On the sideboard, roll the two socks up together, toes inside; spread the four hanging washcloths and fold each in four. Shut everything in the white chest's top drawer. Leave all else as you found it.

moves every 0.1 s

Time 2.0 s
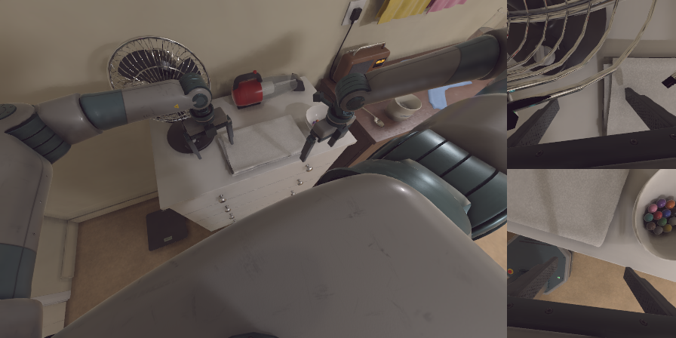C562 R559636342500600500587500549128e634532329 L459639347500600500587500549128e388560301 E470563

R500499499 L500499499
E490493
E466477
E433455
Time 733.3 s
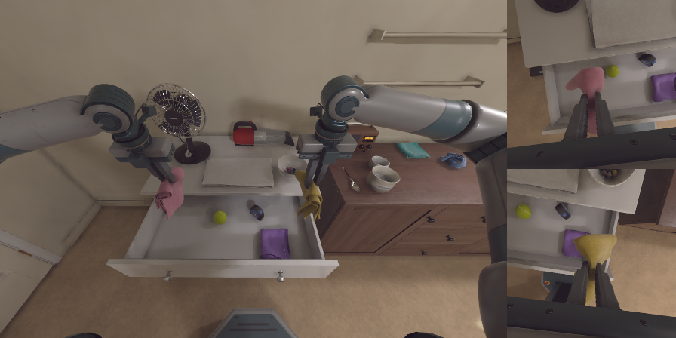C544 R542597335500600500600500500013e626544317 L430598343500598520600500500013e354544299 E500544

B494536499
B495532499
B495528500
B495524500
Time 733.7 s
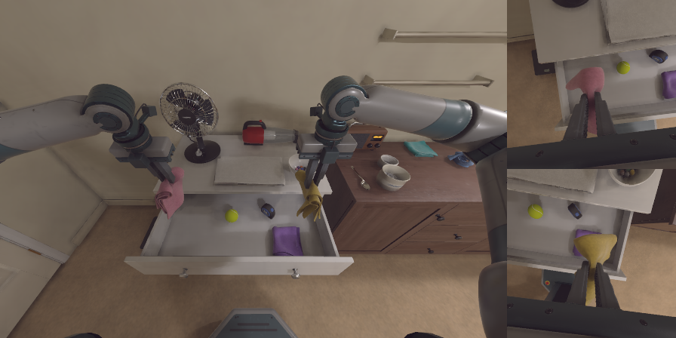C544 R542597335500600500600500500013e625544317 L430598343500598520600500500013e353544299 E500544

B496520500
B498516500
B498511500
B499507500
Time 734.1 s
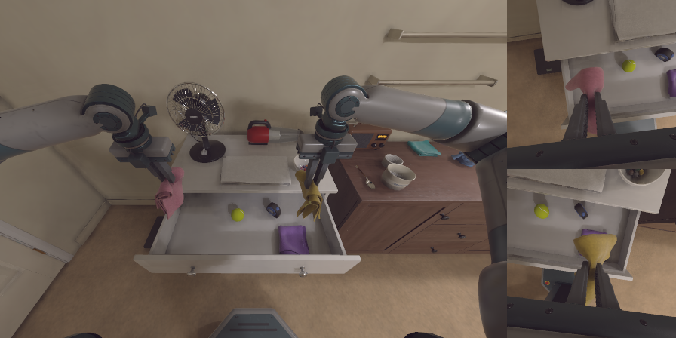C544 R542597335500600500600500500013e624544317 L430598343500598520600500500013e352544299 E500544

hold
hold
hold
hold
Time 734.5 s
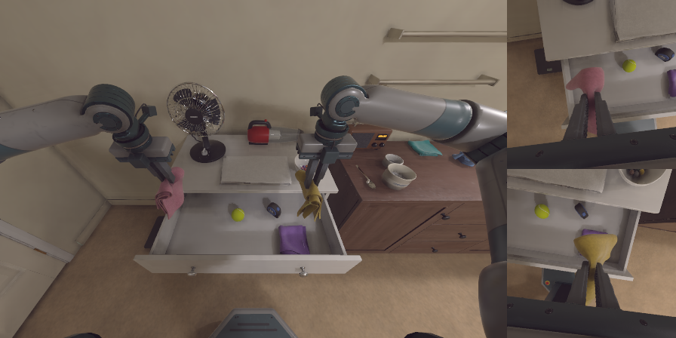C544 R542597335500600500600500500013e623544317 L429598343500598520600500500013e351544299 E500544

hold
hold
hold
hold
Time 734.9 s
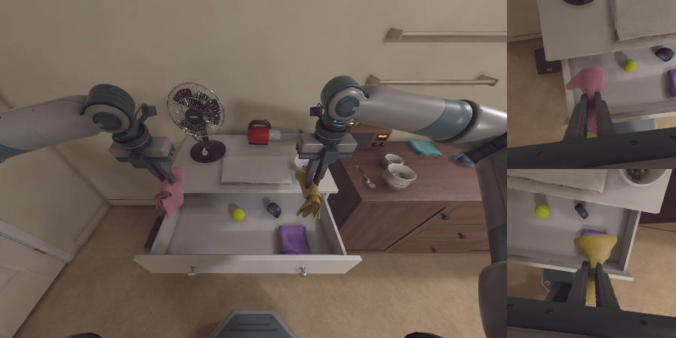C544 R542597335500600500600500500013e624544317 L430598343500598520600500500013e351544299 E500544

hold
R499504499500500500500
R497510498500500499500
R495517498500500498500
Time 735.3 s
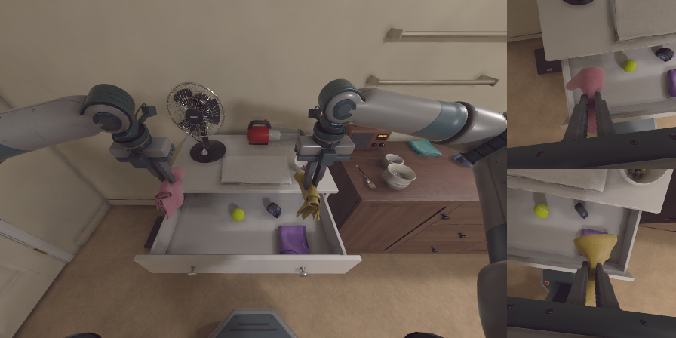C544 R541600335501600499600499500013e623545317 L429598343500598520600500500013e351544299 E500544

R494521498500500497500
R494524497500500496500
R493524497501500496500
R493525497501500497500
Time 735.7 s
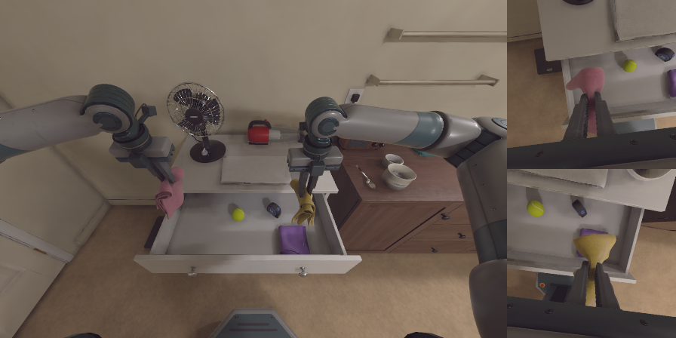C544 R539608334505600499600495500013e619549320 L430598343500598520600500500013e351544299 E500544

R493524497501500497500
R494524497500501497500
R494524497500501496500
R493524498500500496500
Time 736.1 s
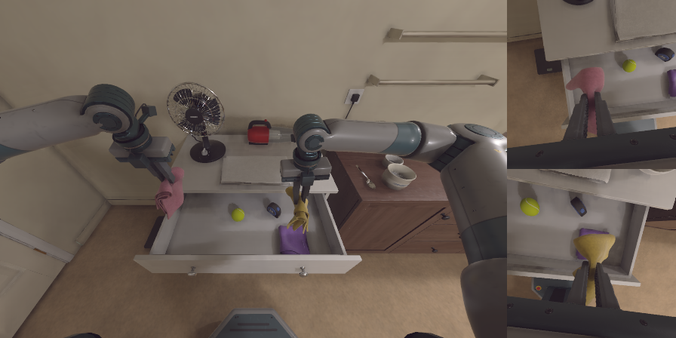C544 R536618334510600499600490499013e614554323 L430598343500598520600500500013e351544299 E500544

R493525498501500496500
R493525498501500496500
R494524497501500496500
R494524497500500497500
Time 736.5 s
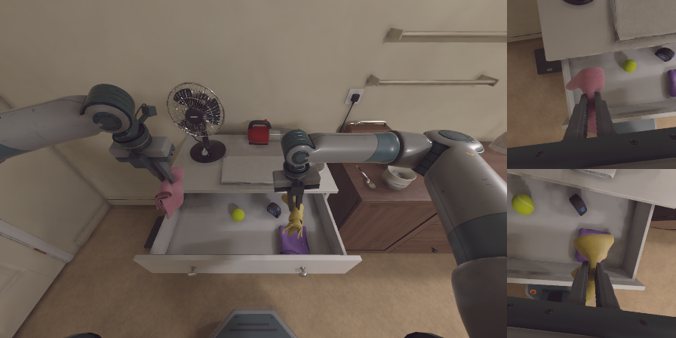C544 R533627333514599500599486499013e609559326 L430598343500598520600500500013e351544299 E500544

R494524497500500497504
R493525498500500497500
R493524498500500496500
R493524498501500496500e482513506
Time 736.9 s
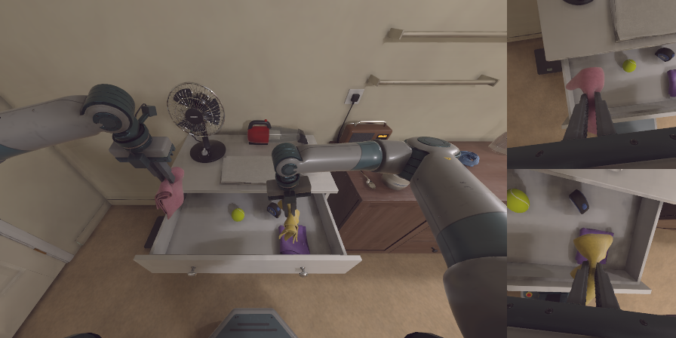C544 R531636333518598499598482499013e604565328 L430598343500598520600500500013e351544299 E500544

R494524497501500496500e481511506
R494524497501500496500
R495525498500501495500
R496525498500501495500
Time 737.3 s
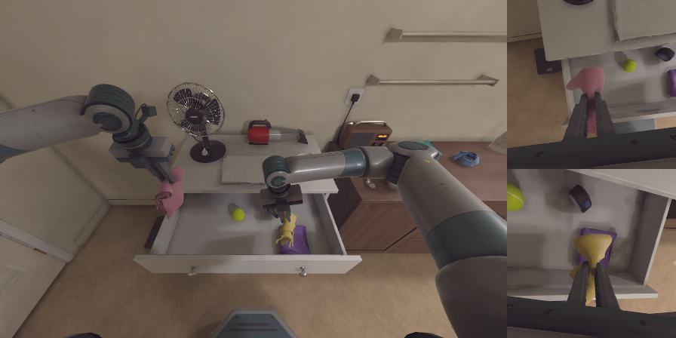C544 R528646333524597499597476498013e598570330 L430598343500598520600500500013e351544299 E500544

R497525499500500495500
R497524499500500495500
R498525499501500494500
R497524499501500494500
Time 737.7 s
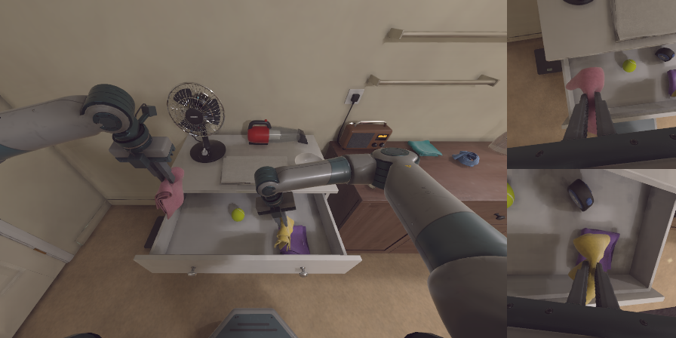C544 R527655333530595499595470498013e591576331 L430598343500598520600500500013e351544299 E500544

R495524498500499495500
R490521499
R485519499
R482518499501500500500
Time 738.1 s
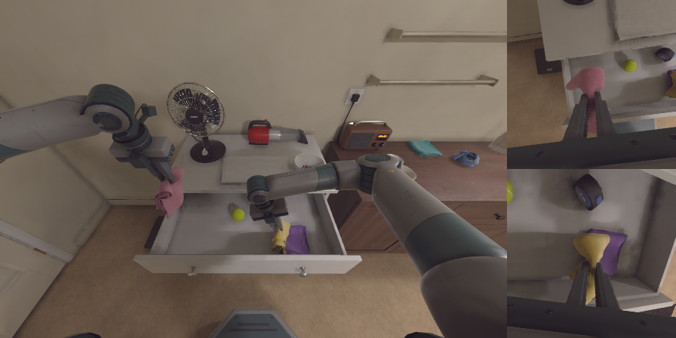C544 R523663332533594499594467499013e584581332 L430598343500598520600500500013e351544299 E500544

R481517499501500501500
R481517499501500502500
R481518500500500503500
R481518500500500503500
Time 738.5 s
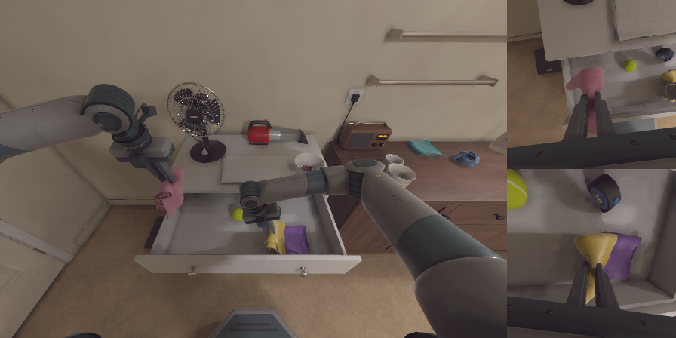C544 R516670333531595499595469499013e578586332 L430598343500598520600500500013e352544299 E500544

R481518499500500504500e485510499
R480518499501500504500
R480518499501500504500
R480518499500500505500
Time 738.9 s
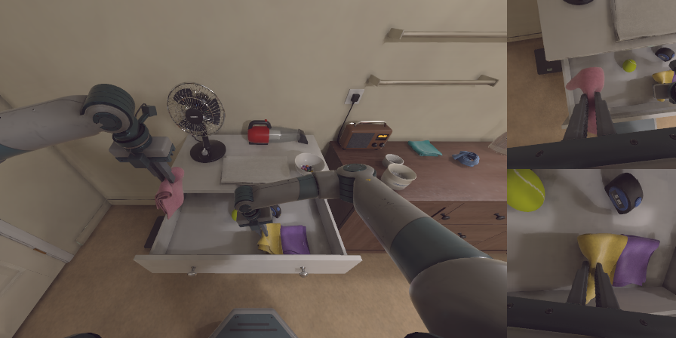C544 R509677333527596499596473498013e573590331 L430598343500598520600500500013e352544299 E500544

R480518499500500505500
R480518500501500505500
R481518499501500505500
R480518499500500505500
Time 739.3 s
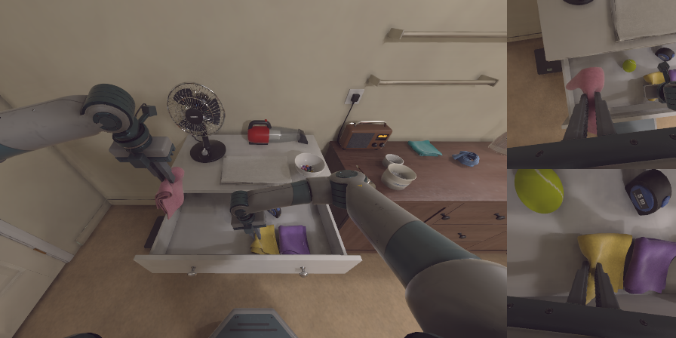C544 R502683333523597499597477498013e569595329 L430598343500598520600500500013e352544299 E500544

R481517500500500505500
R484514499500500504500
R488510499501500504500
R493505499
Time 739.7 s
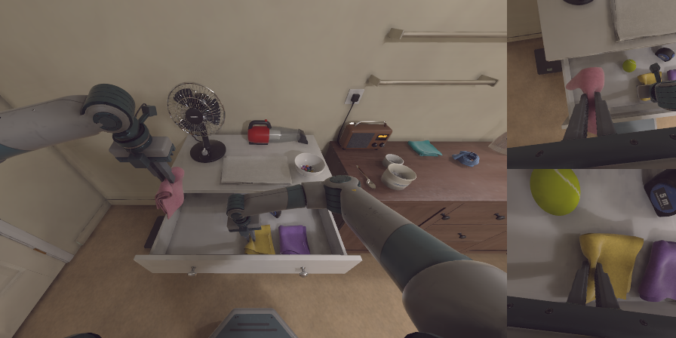C544 R495689333518598500598482498013e565599328 L430598343500598520600500500013e352544299 E500544

R498502499
hold
hold
hold
R501500499500500500540
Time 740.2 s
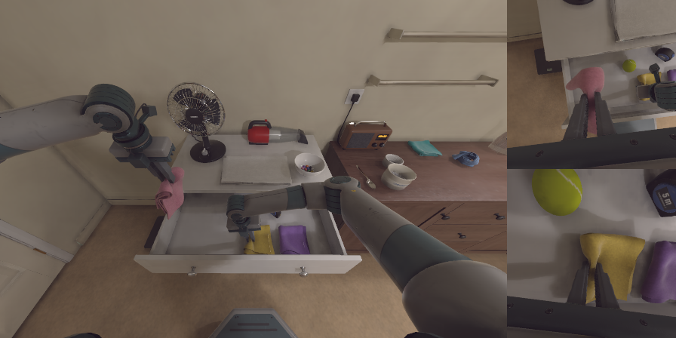C544 R495689333517599500598483498013e565599328 L430598343500598520600500500013e352544299 E500544

R501500499500500500540
R501500499500500500535
hold
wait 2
R500497499
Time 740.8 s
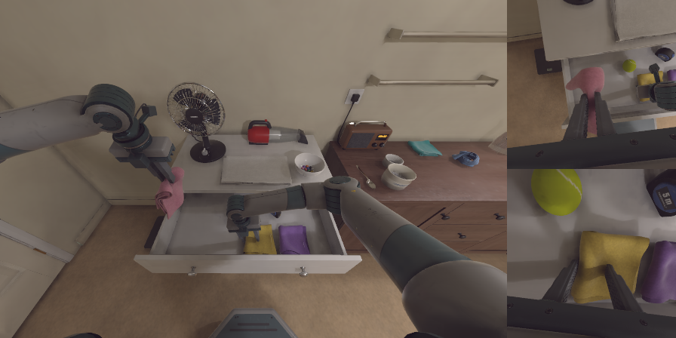C544 R495689333517598500598483498054e565600327 L430598343500598520600500500013e352544299 E500544

R499489499
R498477500500500501500e500487507
R499464500e504479510
R502454501500500502500
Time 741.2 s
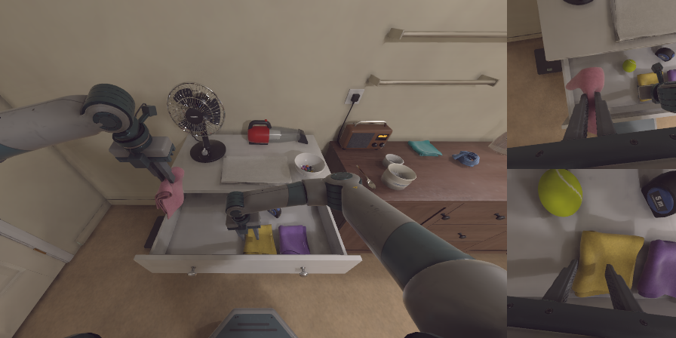C544 R495682333517599500599483498054e566595329 L430598343500598520600500500013e352544299 E500544

R507449501500500503500
R512448501500500503500
R514449501500500503500
R515449501499500503500
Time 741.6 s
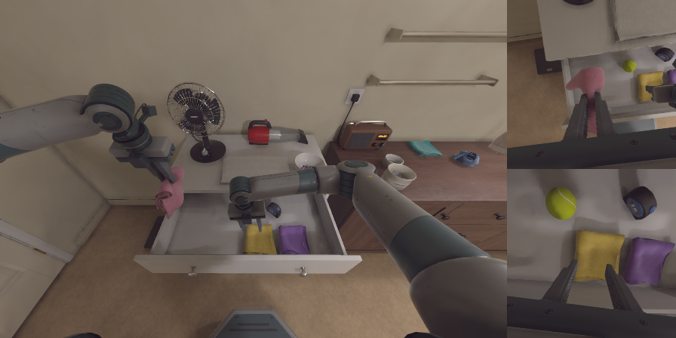C544 R498664334513599501599487498054e573586332 L430598343500598520600500500013e352544299 E500544

R517450502499500504500e526470505
R520451503499500504500
R526455503
R533460504500500503500
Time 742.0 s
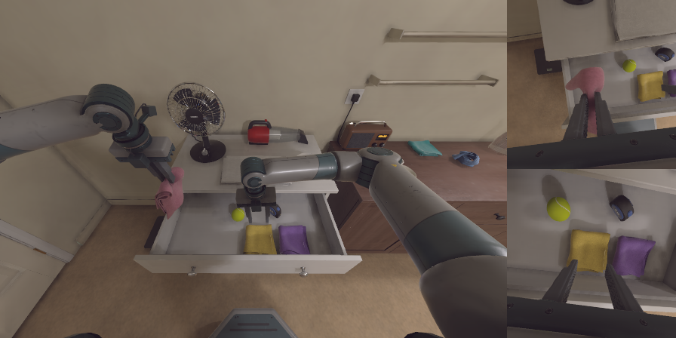C544 R504647335508600500600492498054e584576333 L430598343500598520600500500013e352544299 E500544

R539464505
R541466505500500502500
R542467506499500502500
R542467506499500502500
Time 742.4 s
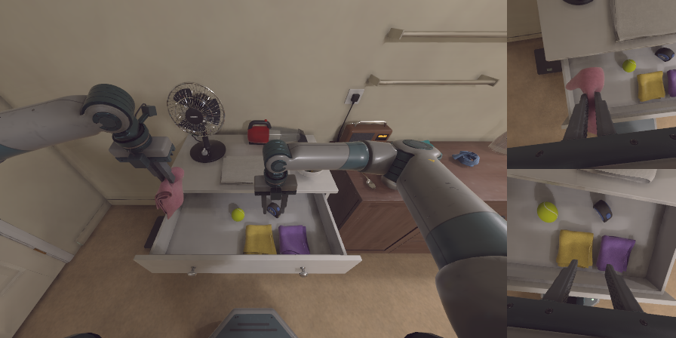C544 R518634337505600500600495498054e600568330 L430598343500598520600500500013e351544299 E500544

R542467506500500502500
R542468505500500502500
R542468506500500502500
R541469505499500502500e537479478
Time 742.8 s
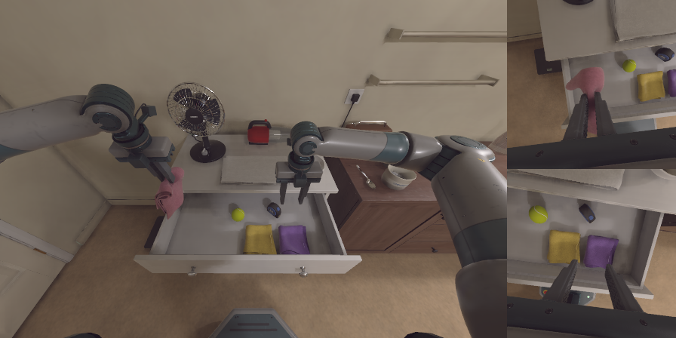C544 R533622339502600500600498499054e615561322 L430598343500598520600500500013e351544299 E500544

R534473505500500502500
R525480503
R514489501
R506495500
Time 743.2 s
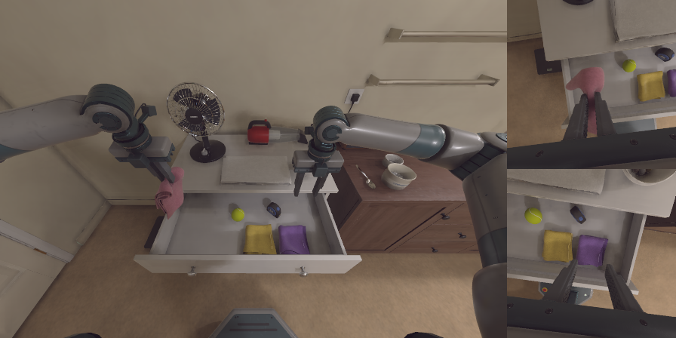C544 R543614341500600500600500499054e624555316 L429598343500598520600500500013e351544299 E500544

hold
R500499499500500500500
hold
hold
L499504499
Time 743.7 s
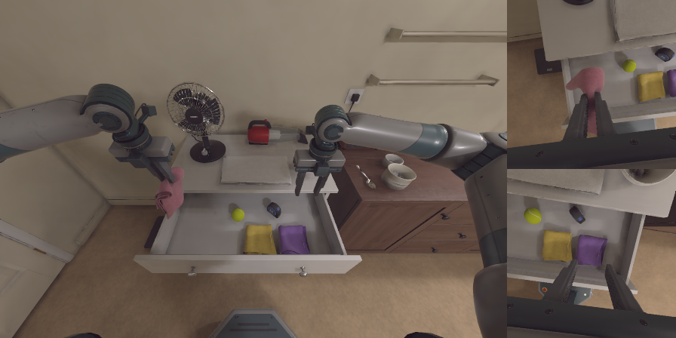C544 R544614341500600500600500499054e625555316 L430598343500598520600500500013e351544299 E500544

L498510499
L496517500
L494522500500500501500
L494525500
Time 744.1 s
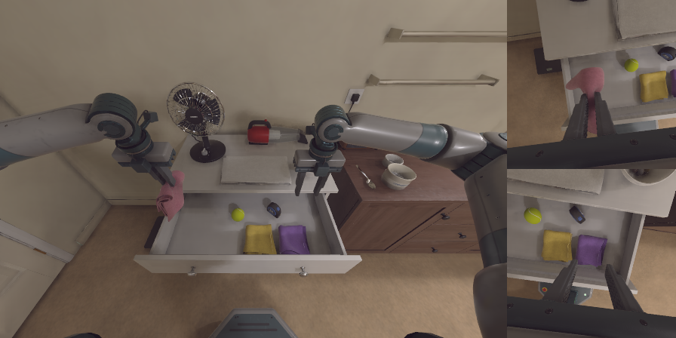C544 R544614341500600500600500499054e625555316 L428603343500598520600500500013e350547298 E500544

L494525501
L494525501501500501500
L493525501
L493525500
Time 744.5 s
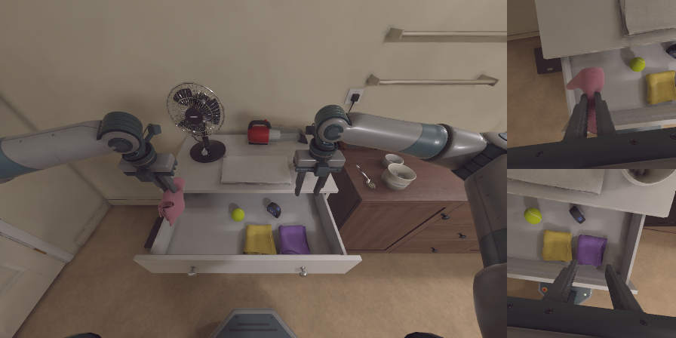C544 R544614341500600500600500499054e625555316 L426613344499598520600501500013e349552296 E500544

L493525500500500501500
L494525501
L494525501
L494525500501500501500e499508497
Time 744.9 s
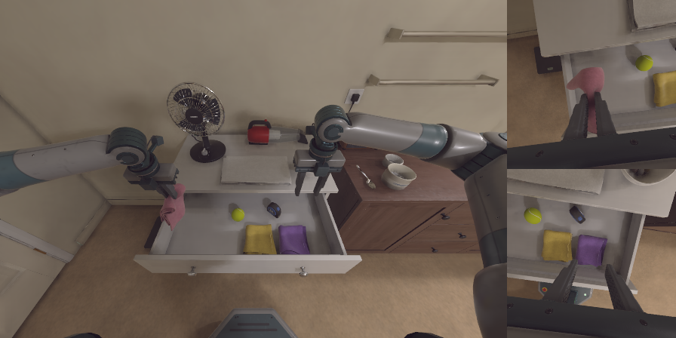C544 R544614341500600500600500499054e625555316 L423623344498598520600502500013e348557294 E500544

L494525500
R501499499 L494525500501501501500
L494525501500501501500
L494525501500500501500
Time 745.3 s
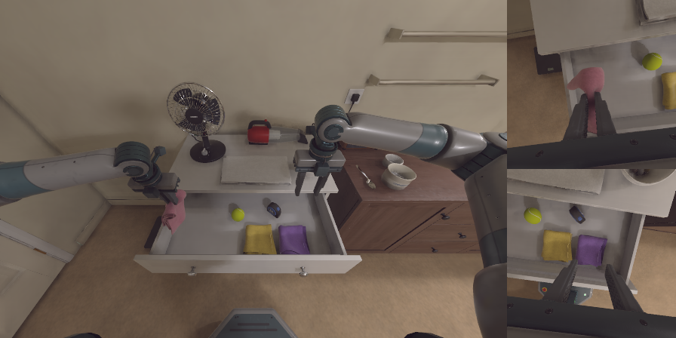C544 R544614341500600500600500499054e625555316 L421632345497598521600503499013e347560292 E500544

L494525501500500501500
L493525501
L493525500501500501500
L493525500501500502500
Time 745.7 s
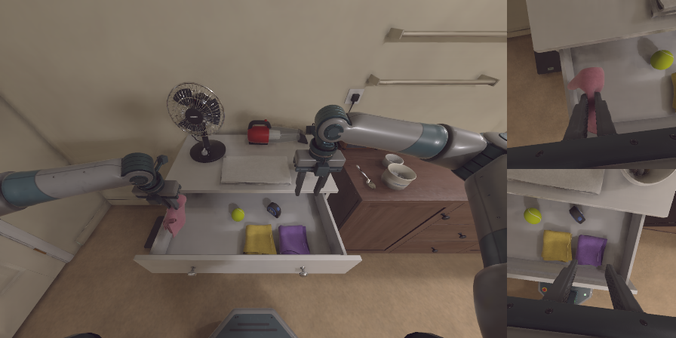C544 R544614341500600500600500499054e625555316 L418642346496598521600504499013e347564291 E500544

L493525500
L493525501500500502500
L491524501500500502500
L490524500500500503500
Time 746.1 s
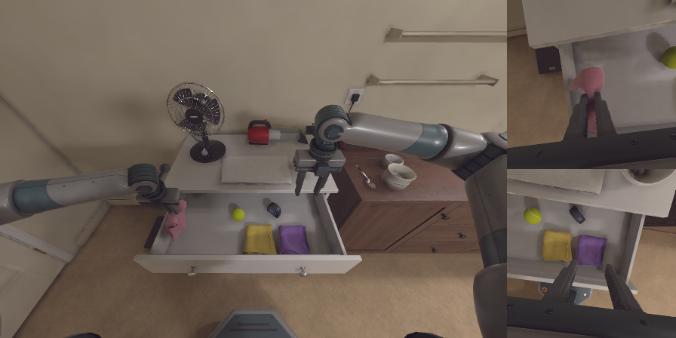C544 R544614341500600500600500499054e625555316 L416651346494598521600506500013e347568290 E500544

L490523499500499503500e503507502
L494523499501499503500
L499523500
L507522499
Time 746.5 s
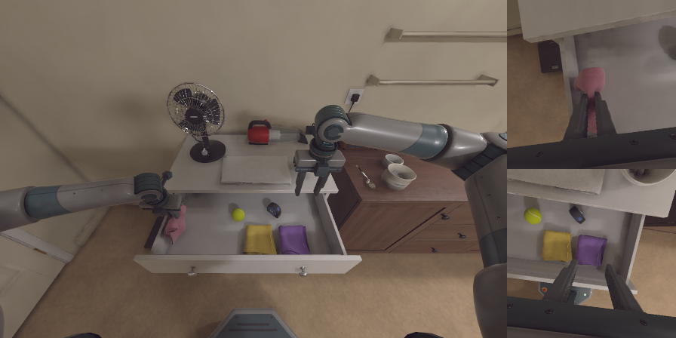C544 R544614341500600500600500499054e625555316 L413660346491597521600509500012e348572291 E500544

L514520499500500500500
L519518499500501498500
L520518499500501497500
L520519499500501496500
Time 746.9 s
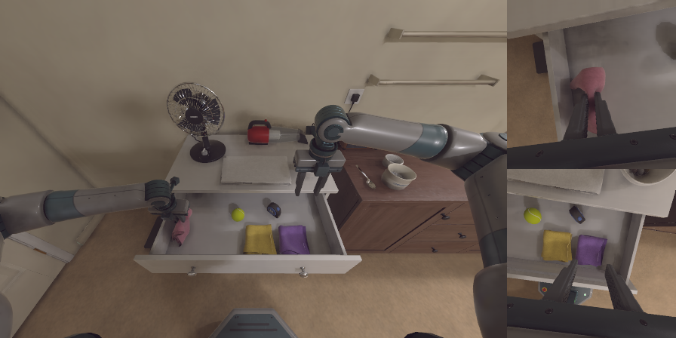C544 R544614341500600500600500499054e625555316 L419668346493598521600507500013e352577294 E500544

L519519499500501495500
L520519499500501495500
L520519499500501495500
L520519499500501494500
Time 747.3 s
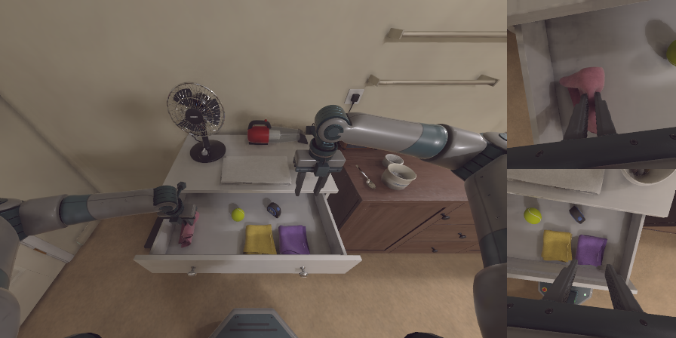C544 R544614341500600500600500499054e625555316 L426675346499598520600502499013e355582296 E500544

L520519499501502494500e508511504
L521519499501502494500
L521518499501501494500
L522517499500501494500
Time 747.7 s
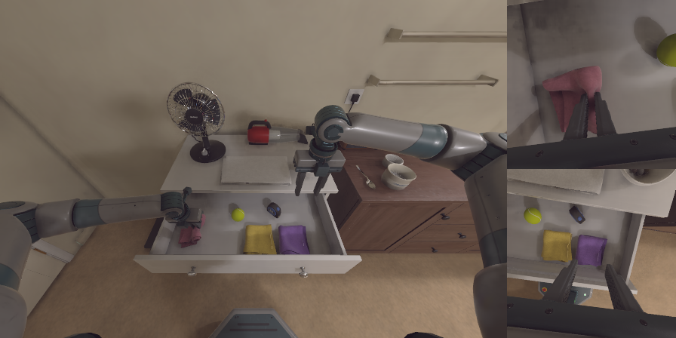C544 R544615341500600500600500499054e625555316 L433683346506598521600495497012e358586297 E500544

L522515499500501494500
L518512499500501495500
L514509499
L508505499
